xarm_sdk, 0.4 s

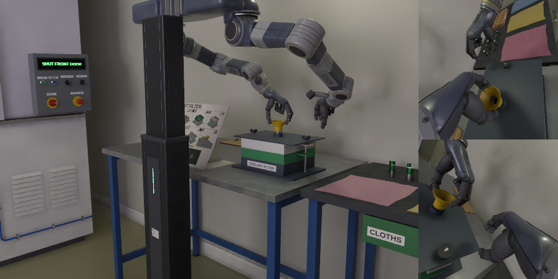R 408 -339 1071, 28 32 -91, 60 68 42, 45, tips 14 16 124, 24 77 125, 6 76 125, -10 40 66, -22 39 60. L 332 -185 1066, -2 0 -100, -65 76 1, 51, tips 15 -14 124, 24 -81 125, 6 -80 125, -10 -43 56, -22 -42 51. Base. Camera -952 -1175 1270, 66 73 -17, 74 -67 -1
right.set_servo_cartesian([407.6, -338.9, 1071.0, 155.0, 0.2, 138.7])
right.set_gripper_position(398)
right.move_thumb(14.5, 16.5, 124.5)
right.move_index(24.2, 76.6, 125.4)
right.move_middle(5.9, 76.4, 125.1)
right.move_ring(-9.9, 40.0, 65.9)
right.move_little(-21.6, 38.6, 59.7)
left.set_servo_cartesian([332.1, -184.7, 1065.7, 179.2, -0.6, -139.4])
left.set_gripper_position(453)
left.move_thumb(15.0, -13.9, 124.0)
left.move_index(23.9, -80.6, 125.2)
left.move_middle(6.3, -79.5, 125.1)
left.move_ring(-10.4, -43.4, 55.6)
left.move_little(-22.1, -41.9, 50.7)
base.move(0.0, 0.0, 0.0)

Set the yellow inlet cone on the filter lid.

right.set_servo_cartesian([407.6, -339.0, 1070.9, 155.0, 0.2, 138.7])
right.set_gripper_position(402)
right.move_thumb(14.1, 15.8, 124.0)
right.move_index(24.2, 76.5, 125.4)
right.move_middle(6.0, 76.3, 125.1)
right.move_ring(-10.0, 40.7, 65.3)
right.move_little(-21.2, 39.1, 59.3)
left.set_servo_cartesian([331.9, -184.8, 1063.7, 179.2, -0.6, -139.5])
left.set_gripper_position(320)
left.move_thumb(17.0, -36.0, 120.2)
left.move_index(22.8, -68.5, 124.0)
left.move_middle(6.0, -68.6, 122.9)
left.move_ring(-10.6, -43.6, 55.3)
left.move_little(-21.4, -41.2, 50.5)
